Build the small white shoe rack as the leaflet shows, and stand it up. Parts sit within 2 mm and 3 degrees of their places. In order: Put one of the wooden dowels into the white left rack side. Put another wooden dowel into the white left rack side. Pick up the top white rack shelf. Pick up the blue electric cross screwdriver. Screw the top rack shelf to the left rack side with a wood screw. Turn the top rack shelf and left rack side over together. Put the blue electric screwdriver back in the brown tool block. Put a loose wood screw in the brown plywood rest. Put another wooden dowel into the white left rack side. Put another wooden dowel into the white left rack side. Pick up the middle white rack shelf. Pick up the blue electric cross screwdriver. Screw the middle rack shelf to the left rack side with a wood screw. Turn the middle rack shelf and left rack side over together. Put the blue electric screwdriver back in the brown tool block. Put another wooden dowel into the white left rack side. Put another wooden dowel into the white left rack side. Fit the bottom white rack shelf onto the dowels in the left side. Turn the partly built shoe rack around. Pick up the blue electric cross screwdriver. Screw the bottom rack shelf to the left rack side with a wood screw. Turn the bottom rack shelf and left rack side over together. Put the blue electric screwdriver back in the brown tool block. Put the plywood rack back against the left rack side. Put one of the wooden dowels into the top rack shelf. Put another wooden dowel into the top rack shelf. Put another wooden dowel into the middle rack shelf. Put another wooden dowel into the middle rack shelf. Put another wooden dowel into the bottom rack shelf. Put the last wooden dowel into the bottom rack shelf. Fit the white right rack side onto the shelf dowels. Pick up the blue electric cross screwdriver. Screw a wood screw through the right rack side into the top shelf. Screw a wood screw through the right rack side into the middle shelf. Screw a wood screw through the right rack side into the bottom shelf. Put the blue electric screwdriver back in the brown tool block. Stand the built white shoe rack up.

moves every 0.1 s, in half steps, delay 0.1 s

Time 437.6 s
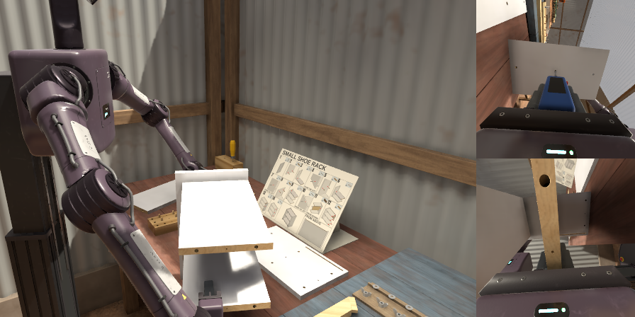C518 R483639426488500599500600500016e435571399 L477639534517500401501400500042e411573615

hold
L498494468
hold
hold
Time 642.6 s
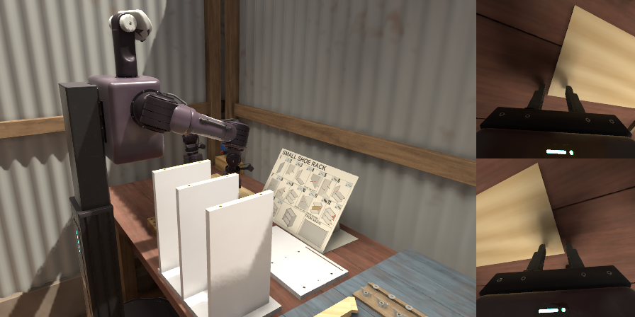C518 R490679638492598517540519410040e496581557 L442679704514598487573481434040e380564682

R498508500 L503508494
R493508507 L507508491
R489506510 L508504487
R489502510 L510504483
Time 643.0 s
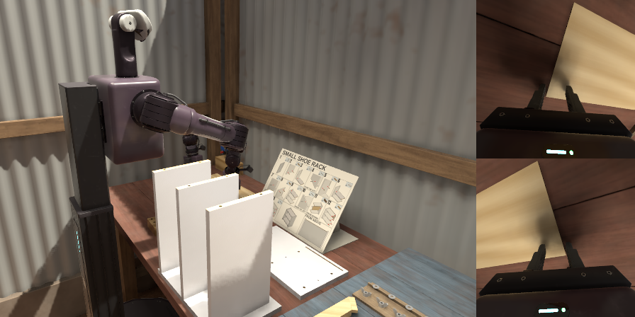C518 R490680638493598517540518410041e494582558 L443680702514598488573481434040e381564682

R489502510
L508502487
R491502507
L508502487
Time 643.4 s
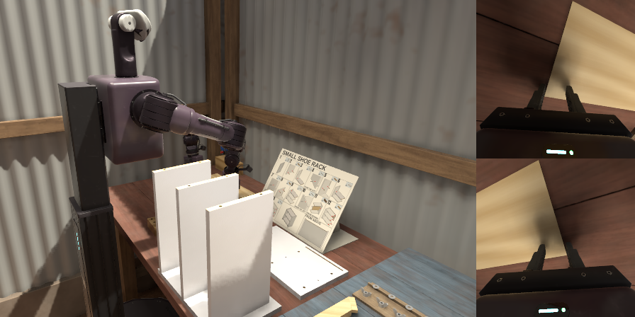C518 R489680639494599516540517410041e493582559 L443680702513598489573483434041e381564682

R491500507 L508500487
R491488507 L508490487
R493474507 L508474487e498486502
R491452507 L509452489e495476505
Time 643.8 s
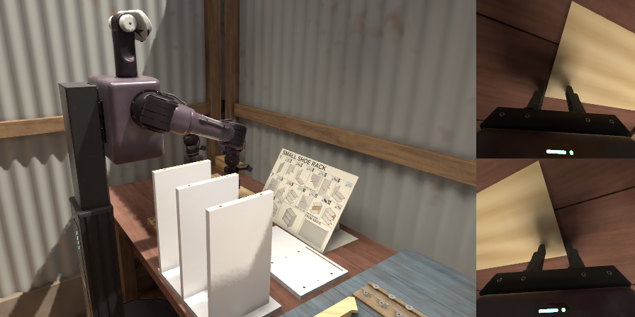C518 R490679639494599516540517410041e494581559 L443679702513598489573483434041e381563682

R489438506e513484492 L506438487
R484426504 L504426485
R484420502 L502420484
R484414504511500505500 L502416486493500493500
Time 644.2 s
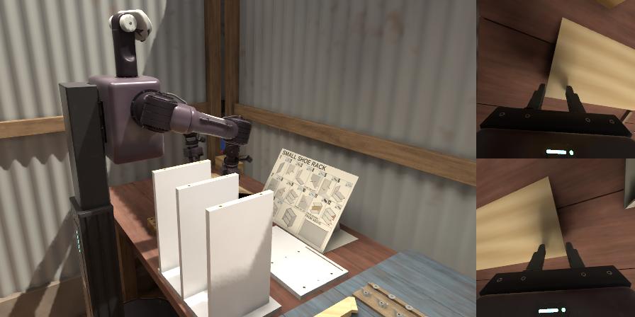C518 R489664638494599516540517410041e498576556 L442664702514598489573483434041e374556683

R488414504517500508500 L504416487488500488500
R500416512520500511500 L517416494484500484500
R515422522522500513500 L529422504481500482500
R531438536522500511500e512480486 L547438520483500482500
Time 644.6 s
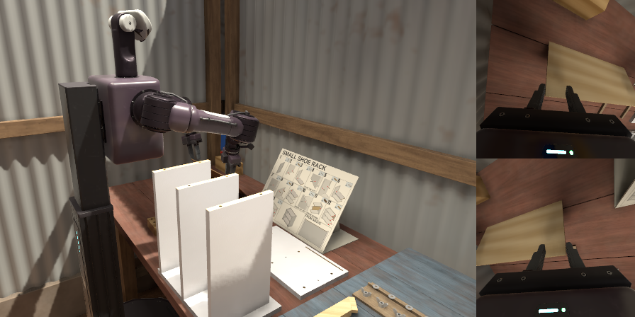C518 R490650639490596525539527412041e503573549 L443649702521596482572473436041e368553682

R544454544521500509500e505484503 L560456528486500484500
R547468546515500508500e494486517 L563472530488502488500
R540480543511500507500e487486526 L556482525493502491500
R529488534 L545490516495500495500
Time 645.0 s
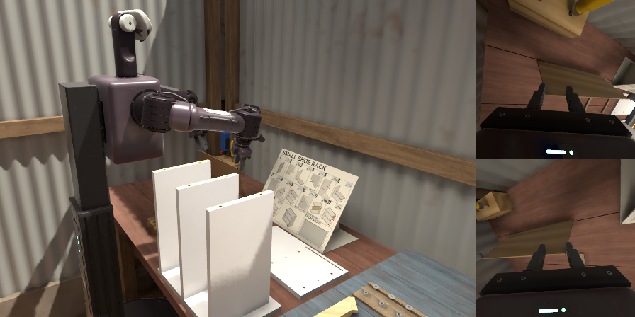C518 R502641647485592535537538416041e505568550 L455641711529592475568461438041e379551683

R518494526506498501500 L536496509
R502500516504484501500 L522498501
R491506507505468503500
R484508504505460503500 L505500491
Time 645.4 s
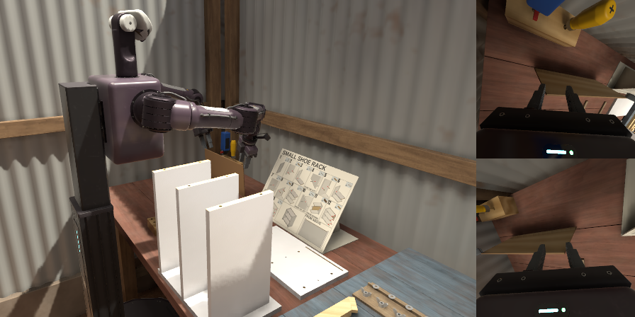C518 R505641650480592534547539421041e502566555 L459640714530592474568461439041e385551682

R484510502504460501500
R486508502504468501500 L503500492
R488506502502476502500
R490504503502486502500
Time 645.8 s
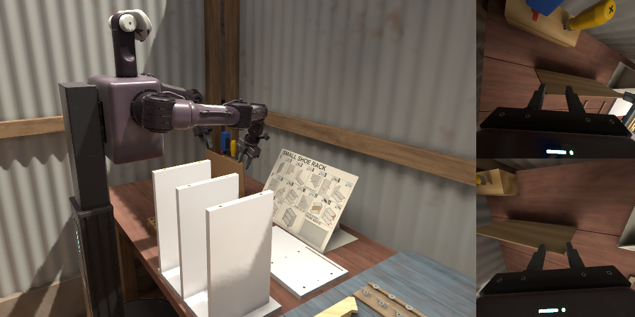C518 R504642650472592529564540435041e498564561 L459640714530592474568460439040e385551682

hold
hold
hold
R494506497e498498502 L498494500
R495508495 L493486507498500498488
